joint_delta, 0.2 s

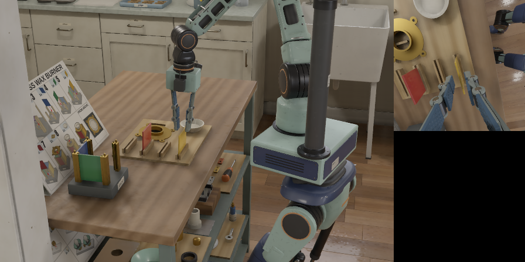R joints 46 28 75 130 -40 47 127, 373 110 116, 4 1 -100, -95 -32 -4, 24. Torso joints 400. Base. Camera -626 1504 882, 51 -75 -42, -83 -56 -1

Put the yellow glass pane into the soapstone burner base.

R469514463503483484517489 B500500500
